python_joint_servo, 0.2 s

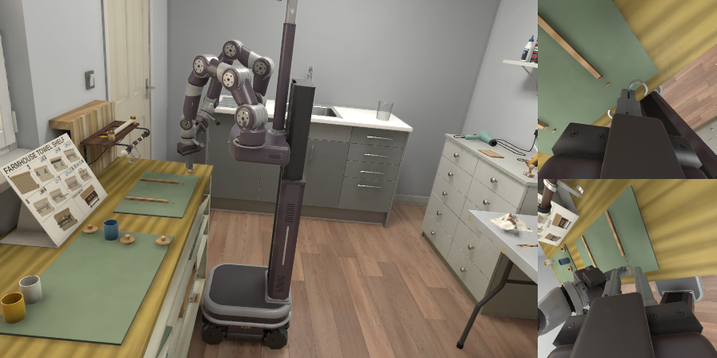R joints 14 -11 66 111 90 32 -83, 347 -138 187, 33 47 -82, -19 -82 -54, 27. L joints -34 33 35 98 36 13 -50, 339 -38 93, -3 -14 -99, -76 -64 12, 1. Torso joints 764. Base. Camera 35 1681 739, -4 -93 -37, -99 1 10
right.servo_j([0.245, -0.186, 1.155, 1.929, 1.569, 0.565, -1.455])
right.gripper.move(0.027)
left.servo_j([-0.598, 0.577, 0.604, 1.716, 0.631, 0.234, -0.880])
left.gripper.move(0.001)
torso.move(0.764)
base.move(0.000, 0.000, 0.000)

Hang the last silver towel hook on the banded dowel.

right.servo_j([0.166, -0.111, 1.185, 1.881, 1.733, 0.732, -1.616])
left.servo_j([-0.432, 0.405, 0.737, 1.668, 0.945, 0.363, -1.125])
left.gripper.move(0.000)
